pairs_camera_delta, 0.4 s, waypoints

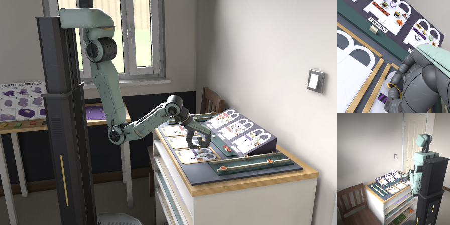R 143 171 1450, 2 95 30, 97 -10 23, 1, tips 22 41 129, 24 69 131, 8 52 82, -13 50 73. Base. Camera 619, -2 -95 -30

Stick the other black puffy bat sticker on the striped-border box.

position x=+0 y=+7 z=+4 rotation rx=-0.4 ry=-0.4 rz=-0.1 grip=-1 middle middle_x=+0 middle_y=+0 middle_z=+1 ring ring_x=+0 ring_y=+0 ring_z=+0 | base forward=+0 left=+0 turn_left=+0.0
